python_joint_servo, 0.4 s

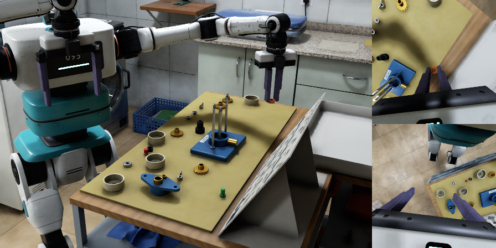R joints 129 27 -93 101 -53 98 -105, 363 -85 277, 0 0 -100, 0 100 0, 128. L joints 115 75 -104 68 -89 102 -28, 427 598 144, 0 1 -100, 34 94 1, 22. Torso joints 320. Base. Camera 1451 -457 713, -75 51 -42, 56 83 1
right.servo_j([2.250, 0.478, -1.623, 1.759, -0.927, 1.712, -1.830])
right.gripper.move(0.128)
left.servo_j([2.015, 1.317, -1.823, 1.193, -1.545, 1.777, -0.485])
left.gripper.move(0.022)
torso.move(0.320)
base.move(0.000, 0.000, 0.000)

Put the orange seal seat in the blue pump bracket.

right.servo_j([2.250, 0.479, -1.622, 1.759, -0.927, 1.711, -1.831])
left.servo_j([2.046, 1.267, -1.747, 1.405, -1.476, 1.868, -0.471])
left.gripper.move(0.000)
